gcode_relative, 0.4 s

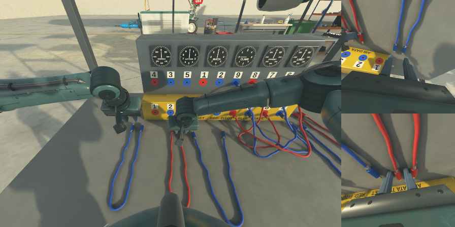R 511 -46 15, 42 0 -91, -1 100 -1, 31. L 478 149 118, 42 0 -91, 1 100 0, 28. Base. Head 0 40. Camera 114 0 444, 77 0 -64, 0 -100 0

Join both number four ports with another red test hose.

T1 G91 G1 X-0.1 Y0.1 Z-0.5 A0.0 B0.0 C0.0 S1.8
